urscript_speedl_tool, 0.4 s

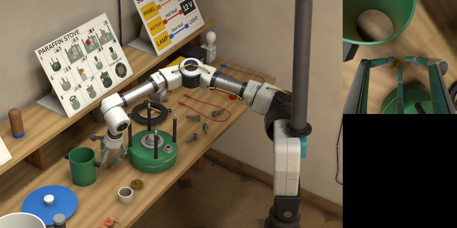R -239 1507 1699, -20 95 25, 38 -16 91, 33, tips 0 -23 200, 20 12 200, -20 12 200. Base. Camera 1534, 1 59 80, 100 -2 0

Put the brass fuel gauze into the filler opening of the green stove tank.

speedl(in_tool([-0.026, -0.011, -0.036, -0.29, 0.47, 0.01]), a=5)
rq_move(217)
set_thumb([0.000, 0.009, -0.003])
set_index([-0.010, -0.008, -0.003])
set_middle([0.011, -0.006, -0.002])
set_base([0.000, 0.000, 0.000])
